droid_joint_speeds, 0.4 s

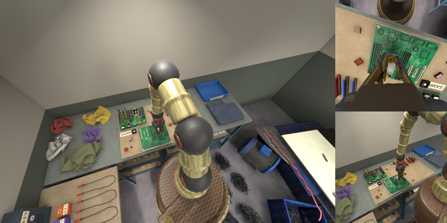R joints 14 21 43 103 1 13 167, 453 -104 87, 0 0 -100, 3 100 0, 22. Torso joints 412. Base. Camera 35 145 1044, 46 -37 -81, -63 -78 0

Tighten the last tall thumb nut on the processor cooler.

[0.00, 0.00, 0.00, 0.00, 0.00, 0.00, 0.02, 0.75, 0.000, 0.000, 0.000, 0.000]
